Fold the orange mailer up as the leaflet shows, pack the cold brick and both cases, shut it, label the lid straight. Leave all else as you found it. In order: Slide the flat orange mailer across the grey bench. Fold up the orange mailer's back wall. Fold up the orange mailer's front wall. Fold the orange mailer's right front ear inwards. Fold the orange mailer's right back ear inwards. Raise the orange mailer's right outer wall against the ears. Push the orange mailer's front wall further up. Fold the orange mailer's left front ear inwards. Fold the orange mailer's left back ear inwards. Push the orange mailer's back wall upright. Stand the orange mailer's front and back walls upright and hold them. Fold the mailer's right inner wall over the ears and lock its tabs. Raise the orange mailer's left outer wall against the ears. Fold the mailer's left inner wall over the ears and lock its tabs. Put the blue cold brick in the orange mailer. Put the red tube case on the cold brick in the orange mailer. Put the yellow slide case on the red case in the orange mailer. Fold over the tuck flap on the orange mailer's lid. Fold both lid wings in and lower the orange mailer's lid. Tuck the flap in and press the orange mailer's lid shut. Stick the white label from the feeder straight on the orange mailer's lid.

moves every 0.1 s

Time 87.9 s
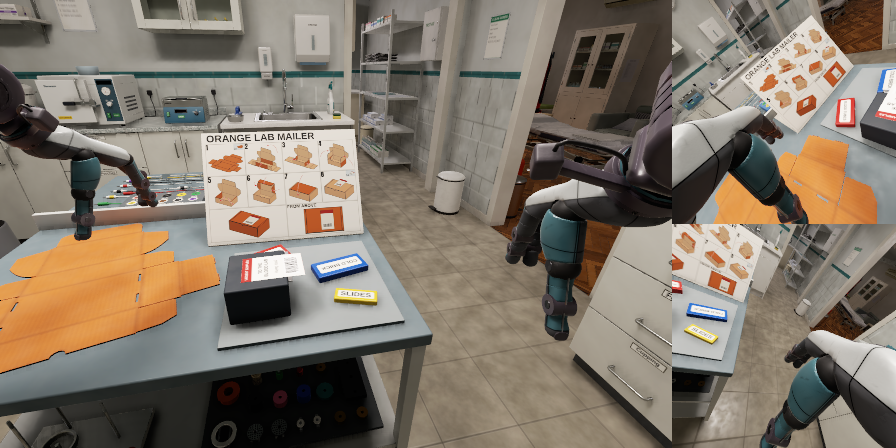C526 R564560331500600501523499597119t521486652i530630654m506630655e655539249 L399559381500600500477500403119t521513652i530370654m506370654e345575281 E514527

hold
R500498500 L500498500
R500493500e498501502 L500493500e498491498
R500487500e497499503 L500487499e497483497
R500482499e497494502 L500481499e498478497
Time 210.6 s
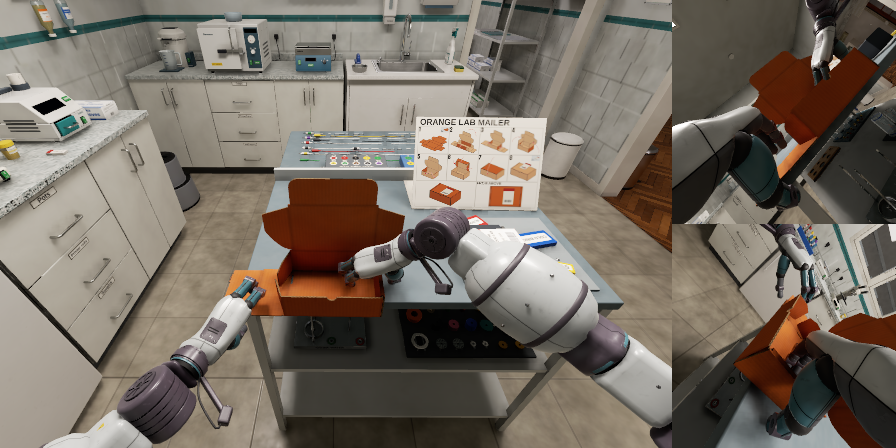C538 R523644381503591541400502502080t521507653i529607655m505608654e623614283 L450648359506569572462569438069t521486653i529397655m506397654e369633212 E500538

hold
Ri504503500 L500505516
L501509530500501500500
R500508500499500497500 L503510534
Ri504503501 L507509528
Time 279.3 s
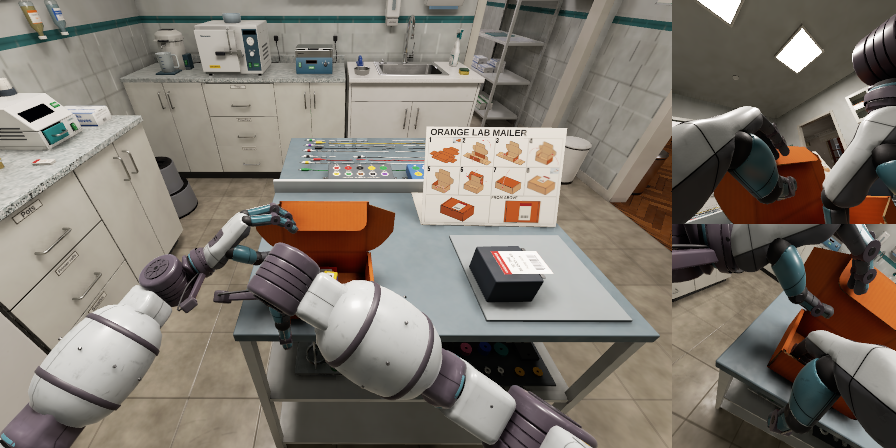C538 R476643350499599486500514599071t521512653i530604654m506603654e574633292 L472612380589535529479589459038t521472653i530415654m506413654e379634254 E500538

L494492499510503500500i500497501
L491486497516505499500m500503499
L486481496520506499500m499500500
L480479496518506499500m500498501e516506509
L474478495513505499500m500497501e508502507
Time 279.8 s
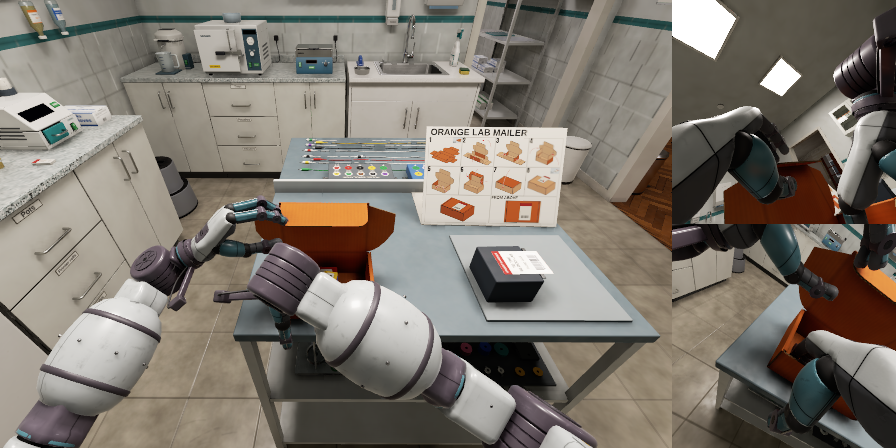C538 R476643350499599486500514599071t521512653i530603654m506603654e574633292 L467603378592525530478597487037t521472653i530412655m505418653e387638256 E500538

L468479495508503500500m500496501e496496503
Ri500506501 L467480495504502500500m500495501e488492501
L477487497
hold
hold
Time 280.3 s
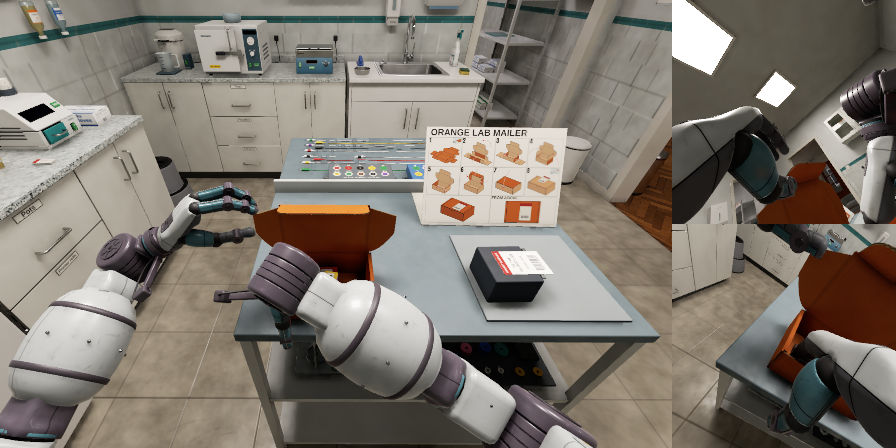C538 R476643350499599486500514599070t521512653i529603655m506603654e574633292 L455595376593523529478597495040t521472653i530412655m505413654e384636257 E500538

Lm500499500
Ri501506500
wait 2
L499502502
Ri500506499
hold
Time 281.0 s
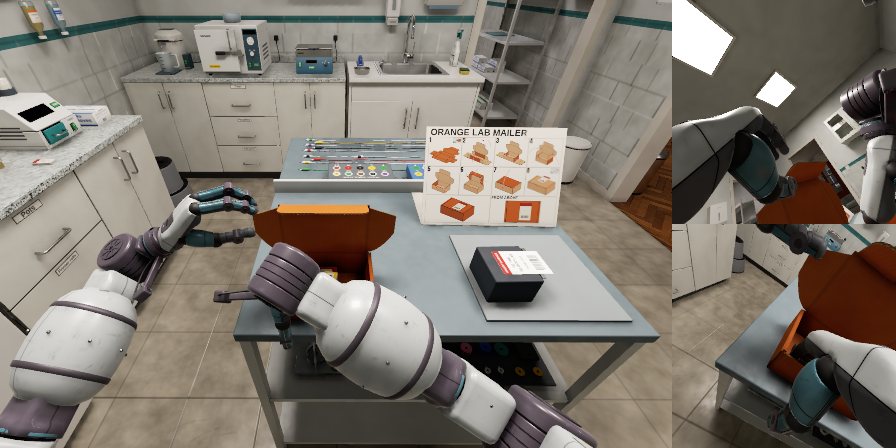C538 R476643350499599487500513599070t521512653i530603655m506603654e574633292 L455595376593523528478597495040t521472653i530412655m505412654e384636257 E500538

hold
hold
R500493502 L500497507503502506500t500504500i500496500m500496500
R500480503 L500493514505505512500t500507500i500493500m500493500
R500467503504500499500i500500501e496487515 L499489518506506515500t500510500i500490500m500490500
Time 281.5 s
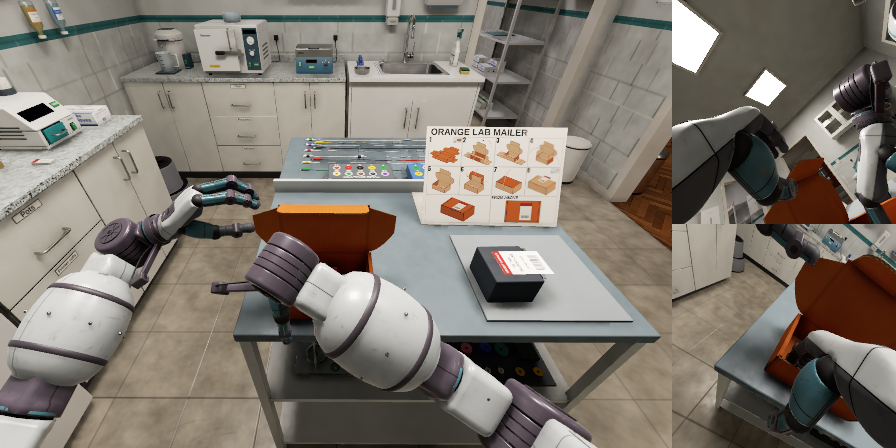C538 R476638350500599486500514599073t521512653i530608654m506603654e573632293 L455593379591531526467594501050t521477653i530406655m505406654e382632262 E500538

R501463500509500500500i500496500e503487514 L499491517506505516500t500511500i500490500m500490500
R507460498513498502500i500495500e514488509 L500490515506505515500i500492500m500492500
R517459498515493504500 L500489514505505515500t500505500
R535460499514486508500 L500490515505505515500
R551462500512480512500e570503466 L501491516505505515500
